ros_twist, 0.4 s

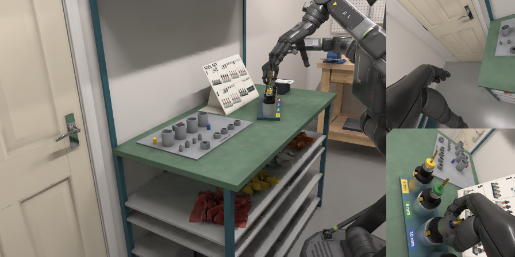R 381 -546 152, 0 1 -100, 77 64 1, 32, tips 9 22 124, 26 67 125, 6 71 126, -10 43 56, -22 42 51. L 405 290 423, 0 0 -100, -97 -25 0, 96, tips 15 12 123, 21 -106 124, 4 -106 125, -13 -107 122, -28 -104 102. Base. Camera 572 1453 668, 12 -92 -37, -99 -11 -5

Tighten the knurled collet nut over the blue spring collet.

right_twist: {linear: {x: 0.000, y: -0.002, z: -0.001}, angular: {x: -0.01, y: 0.00, z: 1.43}}
right_gripper: {position: 0.038}
right_thumb: {thumb_x: -0.016, thumb_y: -0.049, thumb_z: 0.006}
right_index: {index_x: 0.005, index_y: 0.024, index_z: 0.006}
right_middle: {middle_x: 0.005, middle_y: 0.031, middle_z: 0.008}
right_ring: {ring_x: 0.000, ring_y: 0.000, ring_z: 0.000}
right_little: {little_x: 0.000, little_y: 0.000, little_z: 0.000}
left_twist: {linear: {x: 0.000, y: 0.000, z: 0.000}, angular: {x: 0.00, y: 0.00, z: 0.00}}
left_gripper: {position: 0.096}
left_thumb: {thumb_x: 0.000, thumb_y: 0.000, thumb_z: 0.000}
left_index: {index_x: 0.000, index_y: 0.000, index_z: 0.000}
left_middle: {middle_x: 0.000, middle_y: 0.000, middle_z: 0.000}
left_ring: {ring_x: 0.000, ring_y: 0.000, ring_z: 0.000}
left_little: {little_x: 0.000, little_y: 0.000, little_z: 0.000}
cmd_vel: {linear: {x: 0.000, y: 0.000}, angular: {z: 0.000}}
